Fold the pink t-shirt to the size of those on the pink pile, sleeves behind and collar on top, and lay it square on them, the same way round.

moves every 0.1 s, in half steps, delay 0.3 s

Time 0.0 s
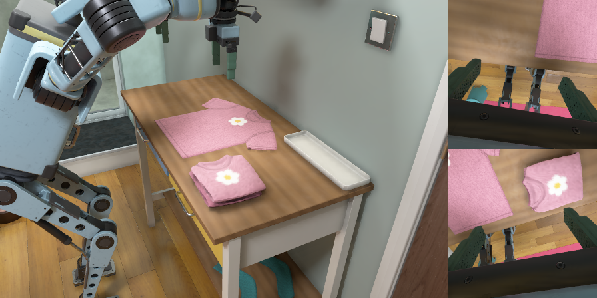C531 R501587501500600500534500406110e447542446 L444589594499600499535500406110e399551654

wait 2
R500498496
R501496490500502498500
R499494484500506498500
R498492478500506498500
R498490472500508496500
R496490468500510496500e478494478
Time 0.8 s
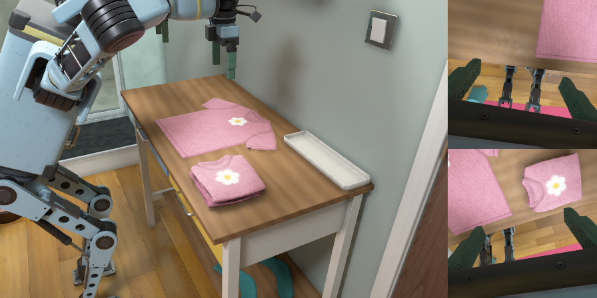C531 R501586500501600500533500406110e447542446 L444589594499600499535500406110e399551654

R495490462500510496500e474494476
R495486458500512494500e474498472
R494488451500514494500e472502468
R492488447500514494500e468504466
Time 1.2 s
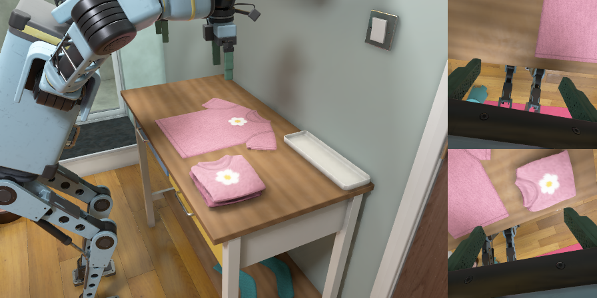C531 R500584493504600500526499404110e443542441 L444589594499600499535500406110e399551654

R490490445502514494500e467508463
R486492445502516494500e467510461
R484496445504516494500e465514459
R484498445506516496500e465520457
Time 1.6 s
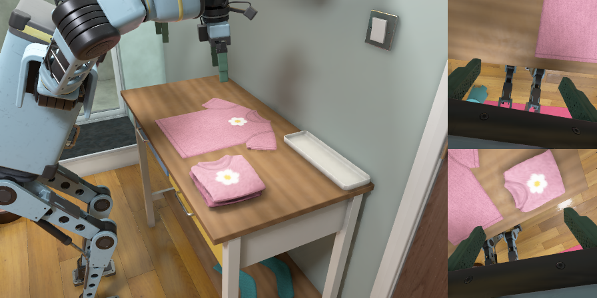C531 R499581482509600501516499401110e437542434 L444589594499600499535500406110e399551654

R482502445506516496500e465524457
R480506448506516496500e465528457
R479512452506516496500e467534459
R479516456508514497500e469538462
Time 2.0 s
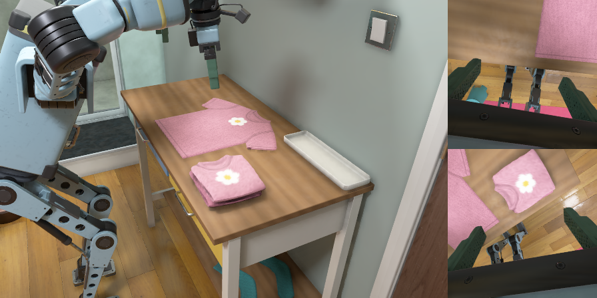C531 R495580470513599504504503400110e429546425 L444589594499600499535500406110e399551654

R481520462510512497500e471542462
R480522470510512497500e477546464
R481526481510510499500e482550469
R485530487512508499500e488554473
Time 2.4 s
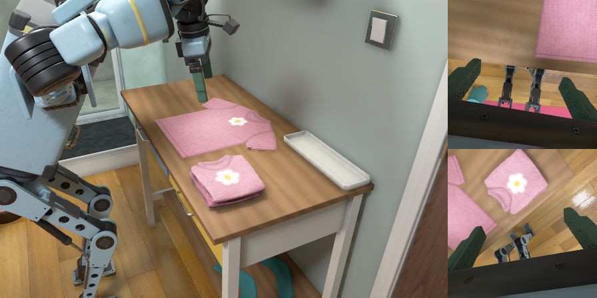C531 R491583460516598508493510401110e422553416 L444589594499600499535500406110e399551654

R488534493512506499500e494558475
R494540496512506503500e499558480
R500548500512506507500
R504554506512506507500e517562491
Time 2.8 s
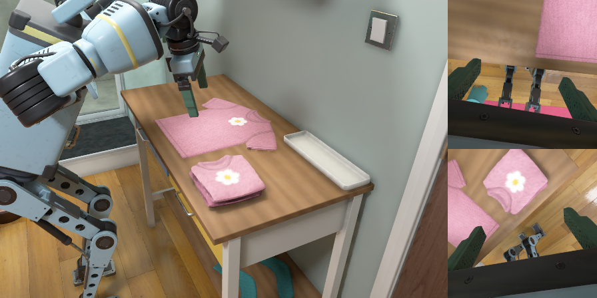C531 R487589456519597516486519403110e417565408 L444589594499600499535500406110e399551654

R507554515512504507500e522560496
R508552527510500507500e530554502
R509546537508498507500e536550507
R511542545506496506500
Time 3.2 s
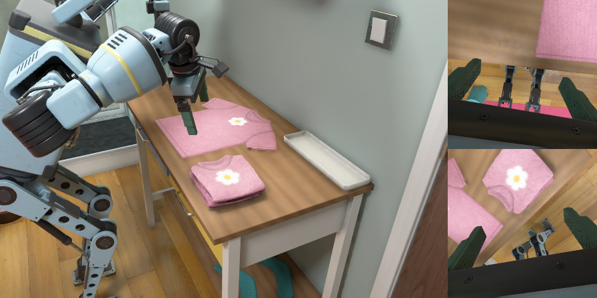C531 R487600456516596524481527406110e419578405 L444589594499600499535500406110e399551654

R510536551504494506500e543544515
R510532555502492504500e545534521 Le498496500
R510526559500492502500e545526521
R507520565498490502500e550522528
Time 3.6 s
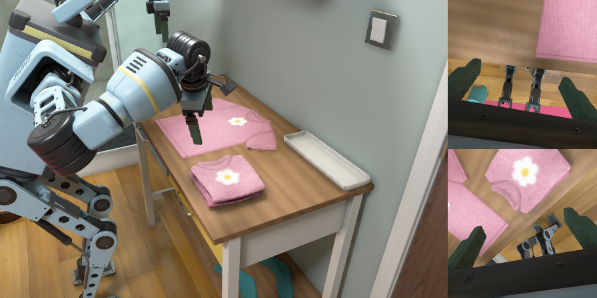C531 R490610465511595530481531407110e426589406 L444589594499600499535500406110e399551654

R507514565496490500500e546510528
R506512561494490498500e544502529
R504508556492488497500e544498531
R502506552490488497500e542490533
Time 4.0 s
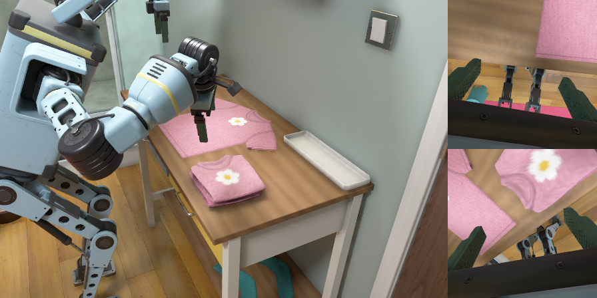C531 R491615478507595530487530406110e437596412 L444589594499600499535500406110e398551654

R504506548490490497500e538490531
R505506542490492497500e536486533
R503506536488492497500e530482528
R504502532488492495500e528478530
